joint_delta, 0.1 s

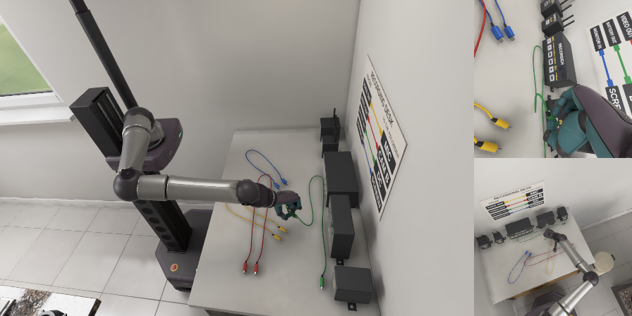R joints 68 90 76 77 -66 33 -65, 661 -228 105, 36 -23 -90, 61 79 4, 2, tips 19 34 107, 19 56 108, 7 45 63, -10 43 56, -22 42 51. Torso joints 806. Base. Camera 692 -762 911, -24 70 -68, 97 16 -18

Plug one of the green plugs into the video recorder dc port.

R477552530481530573352498t499508495i502492495m500501499r500500500l500500500
